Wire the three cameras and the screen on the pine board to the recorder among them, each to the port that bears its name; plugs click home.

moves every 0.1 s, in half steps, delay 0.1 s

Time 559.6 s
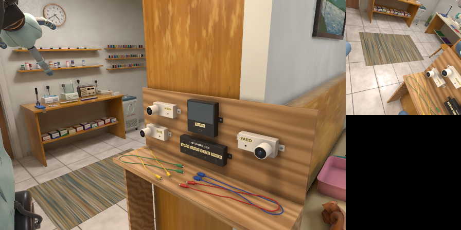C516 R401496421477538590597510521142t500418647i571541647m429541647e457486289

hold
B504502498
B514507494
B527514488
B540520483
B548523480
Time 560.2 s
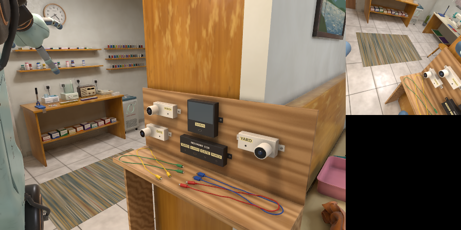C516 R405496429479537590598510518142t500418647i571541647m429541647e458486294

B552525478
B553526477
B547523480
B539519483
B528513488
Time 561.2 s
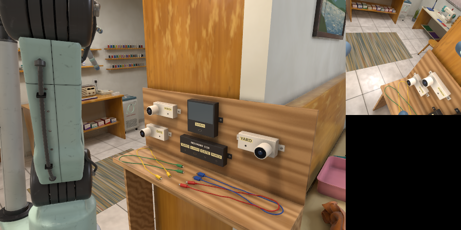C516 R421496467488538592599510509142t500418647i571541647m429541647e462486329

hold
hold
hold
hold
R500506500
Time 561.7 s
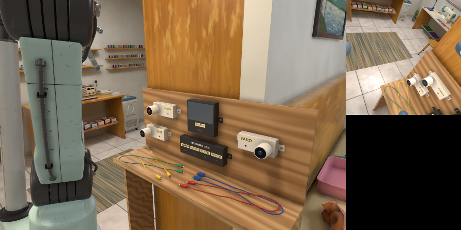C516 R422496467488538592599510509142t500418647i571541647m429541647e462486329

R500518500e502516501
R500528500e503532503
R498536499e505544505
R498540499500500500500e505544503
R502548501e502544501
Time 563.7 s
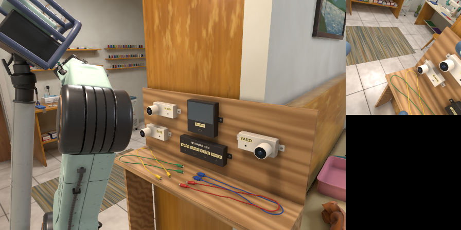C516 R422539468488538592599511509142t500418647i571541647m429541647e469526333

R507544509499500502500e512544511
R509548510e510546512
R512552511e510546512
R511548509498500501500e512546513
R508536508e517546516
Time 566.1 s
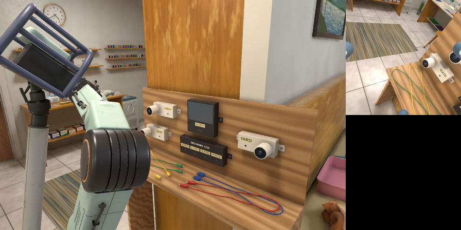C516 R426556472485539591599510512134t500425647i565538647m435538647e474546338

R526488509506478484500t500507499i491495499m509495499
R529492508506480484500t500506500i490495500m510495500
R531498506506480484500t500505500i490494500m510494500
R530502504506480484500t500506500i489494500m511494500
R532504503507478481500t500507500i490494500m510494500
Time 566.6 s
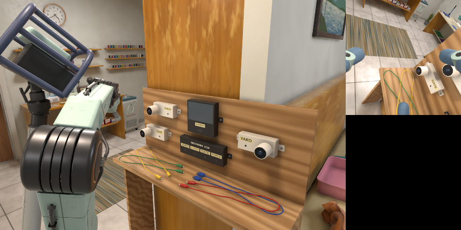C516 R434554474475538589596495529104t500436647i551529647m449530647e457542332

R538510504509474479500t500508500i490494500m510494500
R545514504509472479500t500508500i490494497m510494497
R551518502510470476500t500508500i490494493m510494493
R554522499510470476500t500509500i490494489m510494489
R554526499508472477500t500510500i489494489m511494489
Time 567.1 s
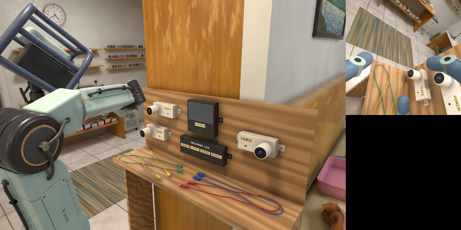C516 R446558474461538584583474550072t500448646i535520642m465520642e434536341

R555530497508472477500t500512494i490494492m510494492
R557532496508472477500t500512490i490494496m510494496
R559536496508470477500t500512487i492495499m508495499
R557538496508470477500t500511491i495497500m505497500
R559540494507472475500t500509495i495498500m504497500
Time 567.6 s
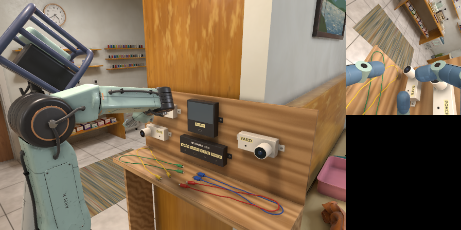C516 R461566472448541574559455567038t500467635i521512633m479512633e432533361

R556540492507472475500t500507499i496498500m504498500
R556542492508472477500t500505500m504498500
R559544494506472477500t500505500
R559544494506472477500t500503499m501500499
R558546492508472477500t500506497i493496496m506496496
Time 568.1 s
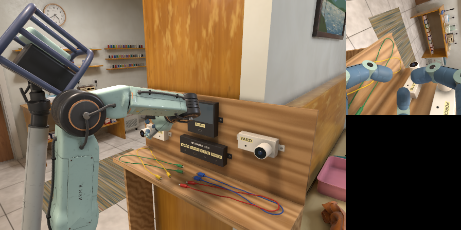C516 R476577470439549563529440575024t500477633i516510633m484509633e444534377

R560548491508472477500t500504500i499499500m500499500
R560548491507472475500t500504498i494496496m506496497
R558550492507472475500t500508496i490494493m511494493
R556550492508472477500t500501501i503501501m498502501
R556550491508472477500
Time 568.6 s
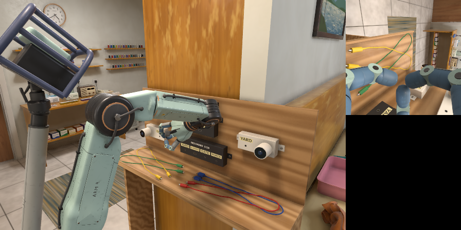C516 R492591467436558550494431573006t500485629i508504628m492504628e459538387

R557552490508472477500m492505505
R556552491506472477500
R554554491506472476500i501501501
R554554491507472475500
R551554490508474477500
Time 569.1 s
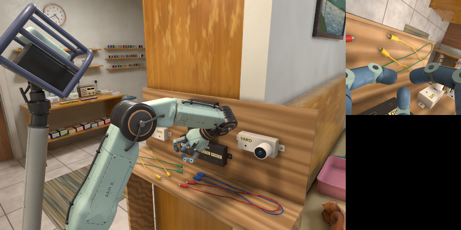C516 R507605464437569537461431562019t500482632i516508632m485509633e472545395

R551556490508472477500
R549556490507472475500
R543556492508474477500
R537554492506474477500
R529552494505480482500
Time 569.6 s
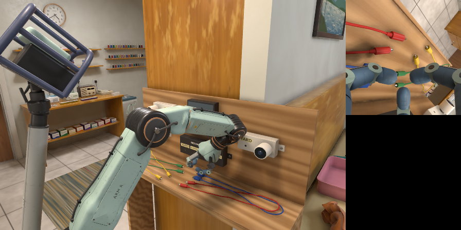C516 R520621461444579527434438542019t500482633i516509633m485509633e481552400

R520548496504490491500
R512538499501496496500
R506516498
hold
hold
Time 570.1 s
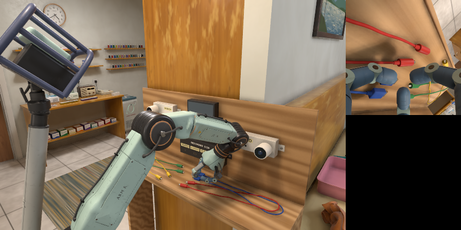C516 R524630460448582525426442536019t500482633i516509633m485509633e485555402

hold
Rt500511507
Rt500516501
Rt500522490
Rt500525483
Rt500523481
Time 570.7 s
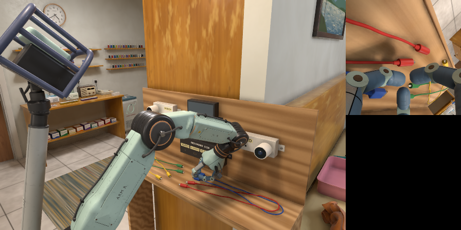C516 R524630460448582525426442536009t500498633i516509633m485509633e485555402

Rt500520480
Rt500515481
hold
hold
R495518505500498500500
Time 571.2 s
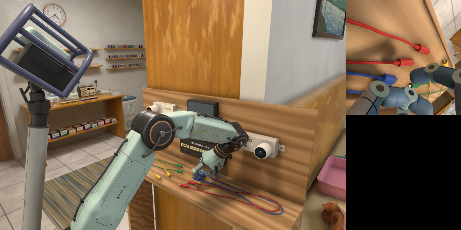C516 R524630460448582525426442536026t500527605i516509633m485509633e485555402

R490534509500494500500
R493544510500492500500
R496546507
R499538502502498499500
R500526500
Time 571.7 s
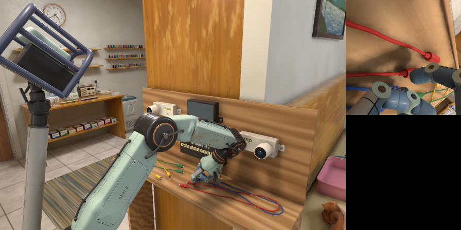C516 R523638462447582522425442533026t500528602i516509633m485509633e486557404

R502512499
R502504501499500498500t500500499
Rt500500498
hold
R500502500
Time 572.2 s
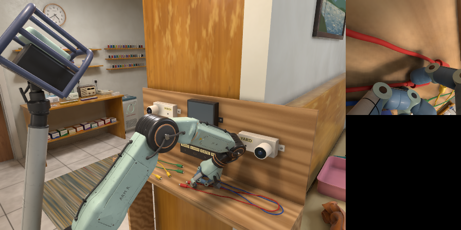C516 R523642462447582523424443532027t500528602i516509633m485510633e487558405

R498498501t500500501
R498494501
R498494501t500500502
Rt500500501
hold
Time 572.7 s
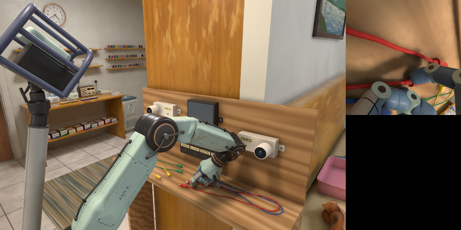C516 R523641462448582523424443532027t500528602i515509633m485509633e487558405

hold
Rt500500499i491495502m509495502
Ri488493496m512493496
Rt500500499i487493494m513493494
Ri486492489m514492489
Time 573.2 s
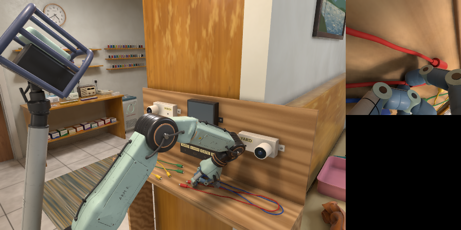C516 R523641462448582523424443532016t500528602i509504633m491505633e486558404

Ri485494487m515493486
Rt500500501i484496486m516495486
Ri485498488m515498488
hold
Ri486500490m515500490
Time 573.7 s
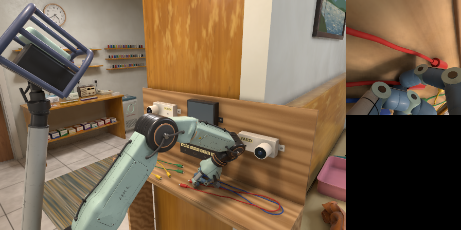C516 R523641462448582523424443532013t500528602i508499629m492499629e486558404

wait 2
R497480490
R497460482500504500500
R500454479498516501500
R505460480498528499500
R511462480498536499500
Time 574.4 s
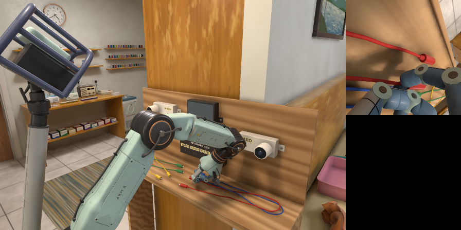C516 R522634459449582525426443536014t500528602i508500629m492500629e484554401

R515464481498538499500
R518466482498538499500
R518468482497538497500
R518468482499538496500
R518470484499536498500
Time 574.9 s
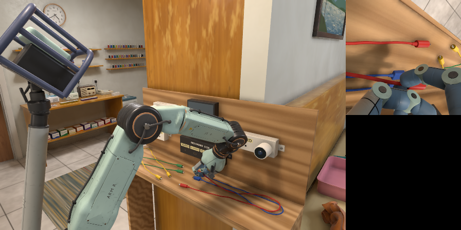C516 R527625455462584539442446561013t500528602i508500629m492500629e475546394

R520470484498538499500
R523472485497538497500
R523472485497538497500
R521474486497538497500
R523476487497540497500
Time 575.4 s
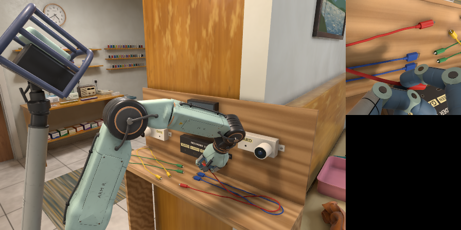C516 R533617451480585548466448578014t500528602i508500629m492500629e467541389

R523476487498538499500
R523476487499538498500
R524476489499538496500
R524476489497538497500
R524478491497538497500
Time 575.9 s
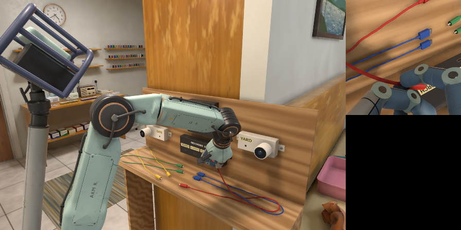C516 R540610447500587550495450586013t500528602i508500629m492500629e460538386

R525478493497538497500
R525478493498538499500
R527480492499538496500
R527482494499540496500
R526482497498538499500
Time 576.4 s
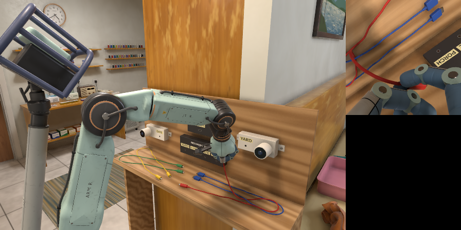C516 R548605445519587545525452584014t500528602i508500629m492500629e456537384

R527482499498538499500
R527484501497538497500
R526486503499534496500
R526490509499528498500
R522494512499520498500
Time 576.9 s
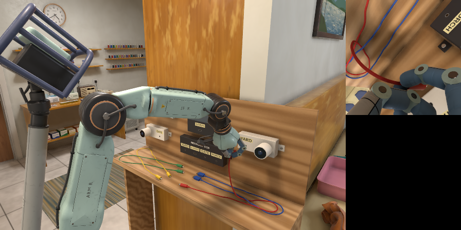C516 R555600444535587534551452572013t500528602i508500629m492500629e456537384

R513498509
hold
R500500500500500500500
hold
R502500499
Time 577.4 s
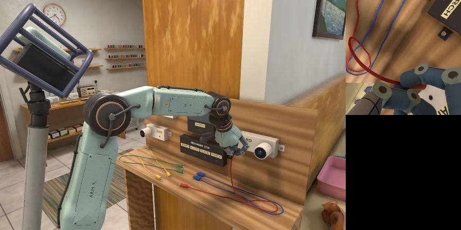C516 R559599446538587530557452567013t500528602i508500629m492500629e458538386

R503492497499502502500
R505482496495502504500
R506478498495500504500
R508480498495500505500
R510488499
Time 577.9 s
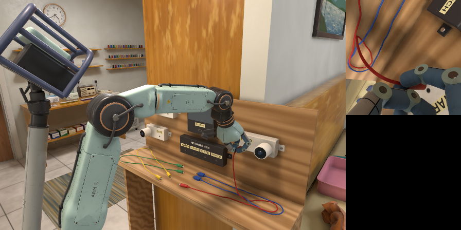C516 R560596446536589527558455568013t500528602i508500629m492500629e460538387

R511498503
R509504504
R509502502
R511502501
R511504503
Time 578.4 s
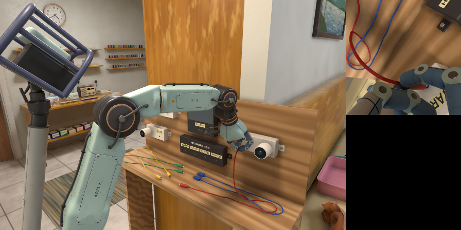C516 R562595446535590527559457568013t500528602i508500629m492500629e463540388

R508502506
R507500509
R508498512
R510500514
R513500517
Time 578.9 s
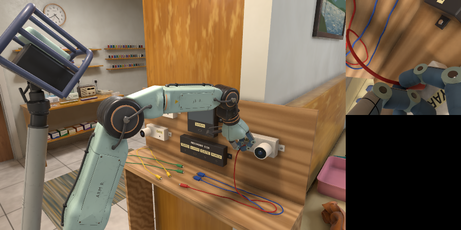C516 R564595447535590526559457568014t500528602i508498628m492498628e465541389

R516500518
R518502520
R518504520t500500499
R516506518
Rt500500501
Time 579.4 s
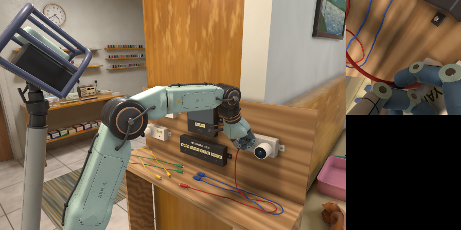C516 R566595449535590527559457568018t500528602i509492625m492492625e468542391

Rt500500501
hold
R510504512
R506504507
R500504500
R495504497
R495502495
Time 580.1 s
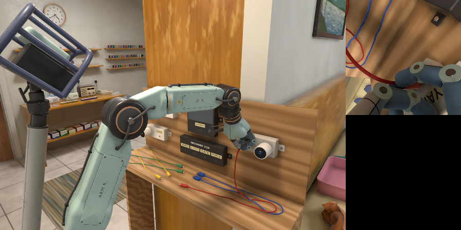C516 R566595449536590527559456568016t500528603i508494626m492494626e467542391

R495502495
R495502495
hold
hold
hold
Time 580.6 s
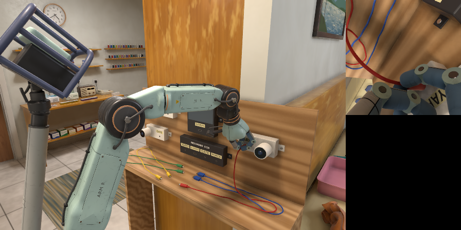C516 R565596448535590526559457568013t500529602i508500629m492500629e466541390

Ri512507504m486507506
Ri516511510m484511510
Rt500500499i515513510m485513510
Rt500500498i515512508m484514508
Ri504504506m495506506
Ri498500504m501500504
